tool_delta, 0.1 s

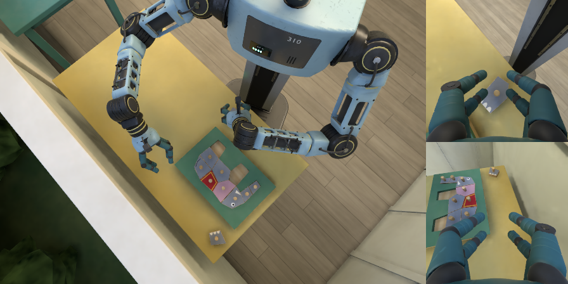R -179 829 122, 38 70 -60, -84 0 -54, 38, tips 19 -27 131, 19 27 131, -19 27 131, -19 -27 131. L 74 906 333, -8 75 66, 99 0 13, 31, tips 19 23 131, 19 -24 131, -19 -24 131, -19 24 131. Base. Camera 976, -1 97 22, 100 1 0

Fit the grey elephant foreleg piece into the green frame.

R500500500500500500499t500500500i500500500m500500500r500500500 L487500517501500499495t500498499i500503499m500503499r500497499 B500500500
